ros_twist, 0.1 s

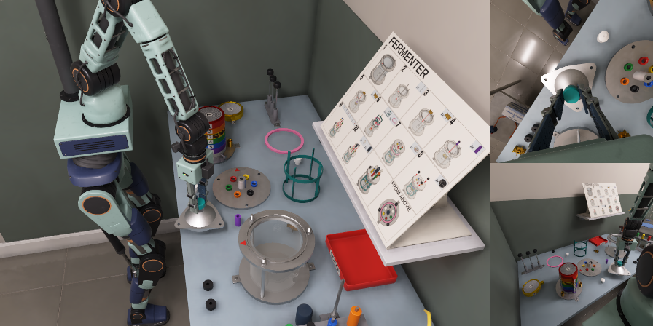R 277 -297 107, -1 0 -100, 65 76 -1, 34. Base. Camera 235 -1204 1065, 15 73 -67, 98 -20 0

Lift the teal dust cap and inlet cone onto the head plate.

twist: {linear: {x: 0.004, y: -0.002, z: -0.074}, angular: {x: 0.00, y: 0.00, z: 0.00}}
gripper: {position: 0.025}
cmd_vel: {linear: {x: 0.000, y: 0.000}, angular: {z: 0.00}}
